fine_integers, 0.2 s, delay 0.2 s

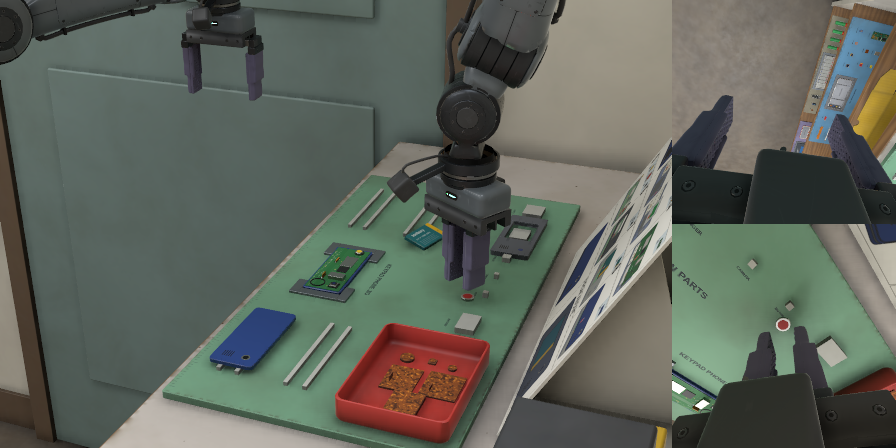R 145 -461 47, 0 0 -100, -51 -86 0, 21. L 463 17 126, 0 0 -100, 0 -100 0, 94. Base. Camera -965 -754 661, 83 34 -43, 37 -93 -2
14494,-46060,4743,30278,-8315,-28,2100,46296,1666,12637,31415,-1,-2,9400,0,0,0

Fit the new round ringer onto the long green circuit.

14513,-46051,4463,30277,-8288,-15,2100,46299,1670,12640,31416,0,-1,9400,-8,-9,0
